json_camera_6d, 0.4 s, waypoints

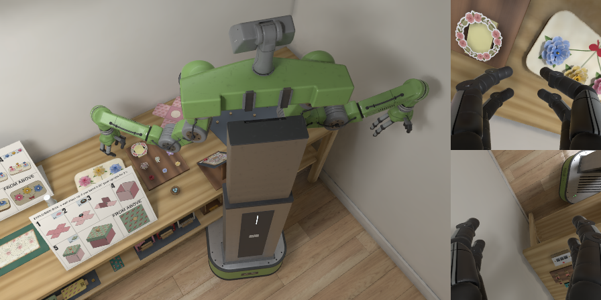R 713 -91 1640, 0 54 84, -99 10 -6, 126, tips 18 -74 147, 18 74 147, -18 74 147, -18 -74 147. L -518 -6 1790, -2 55 84, -55 69 -46, 37, tips 18 27 147, 18 -26 146, -18 -26 147, -18 26 147. Base. Camera 1602, 0 -54 -84
{"right": {"position": [0.713, -0.091, 1.640], "rotation": [0.118, 0.836, -0.535, -0.993, 0.101, -0.061], "gripper": 0.126, "thumb": [0.018, -0.074, 0.147], "index": [0.018, 0.074, 0.147], "middle": [-0.018, 0.074, 0.147], "ring": [-0.018, -0.074, 0.147]}, "left": {"position": [-0.518, -0.006, 1.790], "rotation": [0.834, 0.469, -0.290, -0.551, 0.695, -0.462], "gripper": 0.037, "thumb": [0.018, 0.027, 0.147], "index": [0.018, -0.026, 0.146], "middle": [-0.018, -0.026, 0.147], "ring": [-0.018, 0.026, 0.147]}, "base": [0.000, 0.000, 0.000]}

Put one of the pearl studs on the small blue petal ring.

{"right": {"position": [0.713, -0.091, 1.641], "rotation": [0.118, 0.837, -0.534, -0.993, 0.100, -0.062], "gripper": 0.126, "thumb": [0.018, -0.074, 0.147], "index": [0.018, 0.074, 0.147], "middle": [-0.018, 0.074, 0.147], "ring": [-0.018, -0.074, 0.147]}, "left": {"position": [-0.414, -0.101, 1.845], "rotation": [0.791, 0.514, -0.332, -0.612, 0.665, -0.428], "gripper": 0.037, "thumb": [0.018, 0.026, 0.147], "index": [0.018, -0.027, 0.147], "middle": [-0.018, -0.026, 0.147], "ring": [-0.018, 0.026, 0.147]}, "base": [0.000, 0.000, 0.000]}
